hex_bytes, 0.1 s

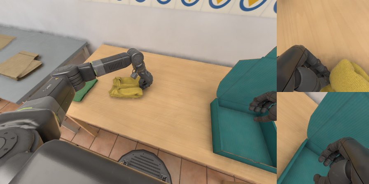R 414 363 168, 0 100 0, 32 0 95, 26, tips 15 26 124, 21 68 125, 4 67 126, -13 67 122, -28 70 109. L 18 542 437, -29 96 4, -95 -30 13, 0, tips 14 -38 125, 22 -49 125, 4 -49 126, -12 -47 122, -28 -49 109. Base. Head 18 51. Camera 565, -1 80 59, 100 2 0

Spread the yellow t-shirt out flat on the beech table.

800800800800800800B958008008008008008008008008008008008008008008007FE81A7C38347FA7FEFFF800800800800800800800800800800800800800800800800800800800800
